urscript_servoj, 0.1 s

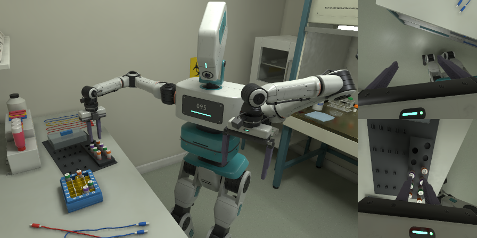R joints 81 104 -81 105 -88 89 -71, 296 -561 111, 0 0 -100, -95 30 0, 34. L joints -15 128 36 119 -50 85 -136, 342 278 280, 0 0 -100, 0 -100 0, 128. Torso joints 337. Base. Camera 1074 496 781, -76 -50 -41, -56 83 2
servoj([1.4119, 1.8191, -1.4210, 1.8364, -1.5355, 1.5519, -1.2448]) # right
rq_move(187) # right
servoj([-0.2588, 2.2401, 0.6232, 2.0791, -0.8746, 1.4835, -2.3649]) # left
rq_move(0) # left
set_torso([0.337])
set_base([0.000, 0.000, 0.0000])

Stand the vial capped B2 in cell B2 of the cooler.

servoj([1.3872, 1.8859, -1.4532, 1.8353, -1.5330, 1.5039, -1.3213]) # right
servoj([-0.2593, 2.2412, 0.6233, 2.0790, -0.8750, 1.4826, -2.3648]) # left
set_base([0.000, 0.000, 0.0003])
